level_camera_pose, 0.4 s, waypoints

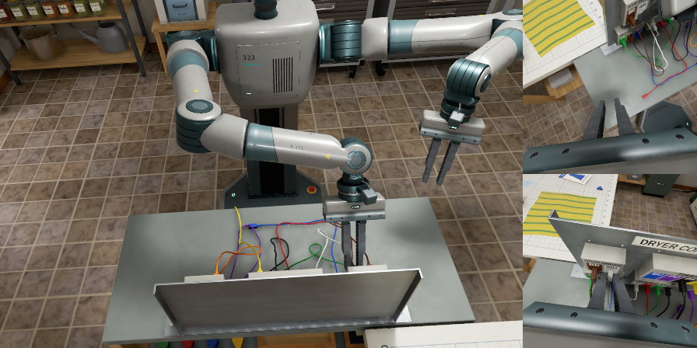R 170 833 415, 3 83 -56, -100 0 -4, 16. L 390 777 618, -10 95 -29, -95 0 30, 22. Base. Camera 1002, -4 77 64, 100 5 0
R542708354503583444400500496016 L598694404490595471405500530022 B500500500

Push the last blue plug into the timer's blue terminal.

R542708355502583444400500496022 L597694405490595471405500531022 B499500500
